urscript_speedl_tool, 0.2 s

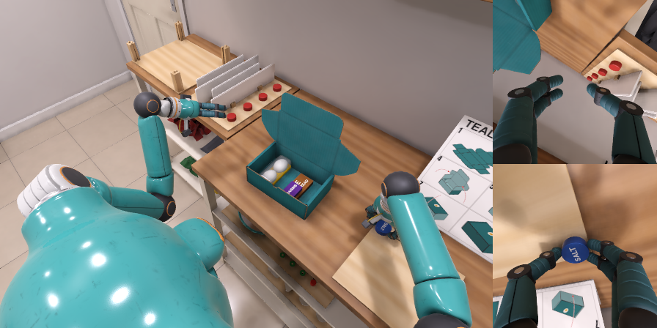R 359 760 400, 19 97 11, -48 -1 88, 36, tips 0 -28 146, 12 26 147, -12 24 147. L -119 616 746, 72 52 46, -69 48 54, 36, tips 0 27 145, 12 -25 147, -12 -26 147. Base. Camera 1646, -3 76 65, 100 4 0

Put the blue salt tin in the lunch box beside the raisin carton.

speedl(in_tool([-0.004, 0.002, -0.022, 0.00, 0.00, 0.00]), a=5) # right
rq_move(215) # right
set_thumb([0.000, 0.030, -0.007]) # right
set_index([0.000, -0.025, -0.002]) # right
set_middle([0.000, -0.010, -0.001]) # right
speedl(in_tool([0.000, 0.000, 0.000, 0.00, 0.00, 0.00]), a=5) # left
rq_move(182) # left
set_thumb([0.000, 0.000, 0.000]) # left
set_index([0.000, 0.000, 0.000]) # left
set_middle([0.000, 0.000, 0.000]) # left
set_base([0.000, 0.000, 0.00])
